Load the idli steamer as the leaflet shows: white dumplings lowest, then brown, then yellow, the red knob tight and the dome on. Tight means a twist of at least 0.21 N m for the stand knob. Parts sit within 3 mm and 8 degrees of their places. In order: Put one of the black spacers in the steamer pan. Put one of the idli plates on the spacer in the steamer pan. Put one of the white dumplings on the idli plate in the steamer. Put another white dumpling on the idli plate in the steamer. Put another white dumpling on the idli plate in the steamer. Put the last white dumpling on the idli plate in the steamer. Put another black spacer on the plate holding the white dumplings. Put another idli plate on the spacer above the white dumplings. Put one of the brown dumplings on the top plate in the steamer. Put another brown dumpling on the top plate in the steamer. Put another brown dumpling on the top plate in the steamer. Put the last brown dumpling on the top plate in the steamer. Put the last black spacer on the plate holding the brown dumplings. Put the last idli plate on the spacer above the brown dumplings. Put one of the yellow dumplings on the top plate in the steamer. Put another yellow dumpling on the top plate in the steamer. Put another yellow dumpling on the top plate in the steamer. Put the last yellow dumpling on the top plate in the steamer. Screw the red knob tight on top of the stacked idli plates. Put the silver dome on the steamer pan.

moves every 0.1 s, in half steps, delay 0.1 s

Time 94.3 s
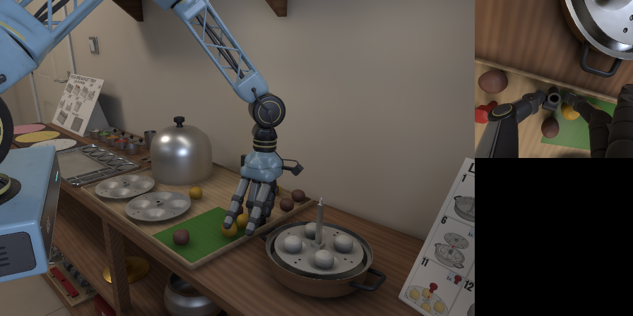C520 R511617475496600494448493415031t500472676i530622659m500526678r470623659e441459468

R500500498t500503500i500502498m500498500r500502498
Rt500506500m500494500
hold
Rt500506500i500503497m500494500
Rt500502499m500497499
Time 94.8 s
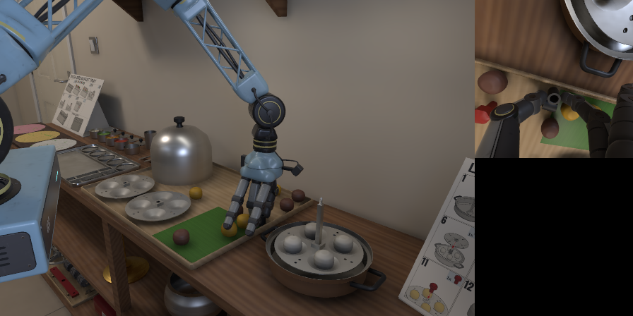C520 R511617474496600494448493415023t500476676i530621660m500522679r470622659e441459468

Rt500504498i500502498m500493497r500501499
Rt500507497i500498502m500489495r500496503
Ri500494505m500489496r500492506
Ri500492506r500492506
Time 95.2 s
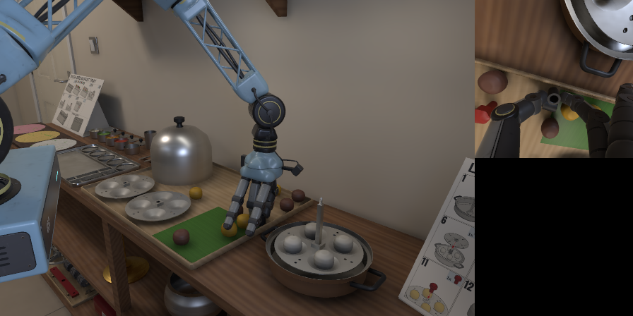C520 R511617474496600494448493415020t500477676i530619662m500520678r470620661e441459468

Rt500507498i500492506r500495503
R500496500i500494504r500499501
R500484500i500495503
R501466498i500496503r500501499
